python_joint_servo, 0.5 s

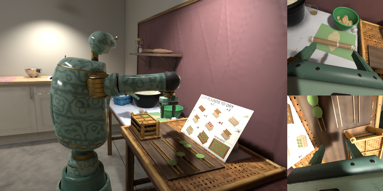R joints 106 23 -103 91 -113 96 127, 512 -90 188, -1 -1 -100, -100 0 1, 66. L joints 39 98 -52 135 38 -50 -90, 461 402 204, 77 4 -64, 5 -100 -1, 110. Torso joints 290. Base. Camera -45 -1102 563, 35 91 -21, 93 -35 3
right.servo_j([1.842, 0.402, -1.791, 1.587, -1.975, 1.683, 2.225])
right.gripper.move(0.066)
left.servo_j([0.678, 1.705, -0.914, 2.364, 0.671, -0.877, -1.574])
left.gripper.move(0.110)
torso.move(0.290)
base.move(0.000, 0.000, 0.000)

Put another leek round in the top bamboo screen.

right.servo_j([1.753, 0.540, -1.847, 1.434, -1.983, 1.581, 1.988])
left.servo_j([0.678, 1.705, -0.913, 2.365, 0.672, -0.879, -1.574])
